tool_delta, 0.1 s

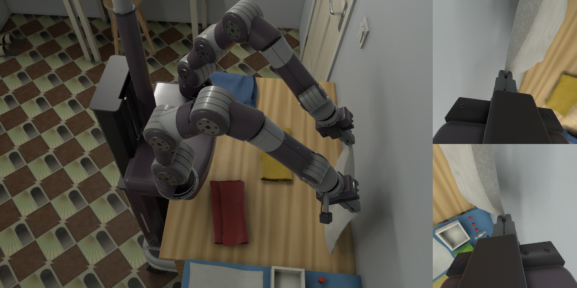R 363 931 434, 64 76 -8, 75 -65 -10, 6. L 395 932 653, 64 76 -9, -75 65 11, 4. Base. Camera 2140, -1 83 57, 100 1 0

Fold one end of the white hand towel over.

R500500500500500500501 L500500500500500500496 B500500500
